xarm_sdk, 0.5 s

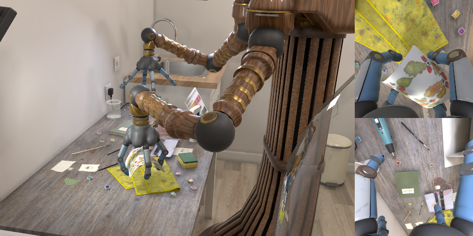R 563 -457 215, 0 0 -100, -34 94 0, 195, tips 0 -110 179, 146 0 157, 0 109 179, -146 0 157. L 504 267 95, -3 0 -100, -93 -37 3, 98, tips 0 62 179, 54 0 179, 0 -56 178, -54 0 179. Base. Camera 342 1567 749, 3 -95 -33, -100 -4 3
right.set_servo_cartesian([562.7, -457.3, 215.1, 179.9, 0.0, -160.2])
right.set_gripper_position(850)
right.move_thumb(0.0, -109.7, 178.9)
right.move_index(146.4, 0.0, 157.2)
right.move_middle(0.0, 109.4, 179.0)
right.move_ring(-146.4, 0.0, 157.2)
left.set_servo_cartesian([504.2, 267.0, 95.3, 178.2, 0.8, -68.5])
left.set_gripper_position(427)
left.move_thumb(0.0, 61.8, 179.4)
left.move_index(54.2, 0.0, 178.7)
left.move_middle(0.0, -55.9, 178.4)
left.move_ring(-54.3, 0.0, 179.0)
base.move(0.0, 0.0, 0.0)

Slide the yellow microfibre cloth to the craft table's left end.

right.set_servo_cartesian([562.6, -456.9, 215.2, 179.9, 0.0, -160.2])
right.move_thumb(0.0, -109.6, 178.9)
right.move_index(145.7, 0.0, 157.7)
right.move_ring(-145.7, 0.0, 157.7)
left.set_servo_cartesian([496.4, 411.9, 92.7, 179.5, 0.3, -68.2])
left.set_gripper_position(418)
left.move_thumb(0.0, 60.8, 178.4)
left.move_index(53.0, 0.0, 178.6)
left.move_middle(-0.3, -54.8, 178.2)
left.move_ring(-53.8, 0.0, 179.1)
base.move(0.0, -0.2, 0.0)
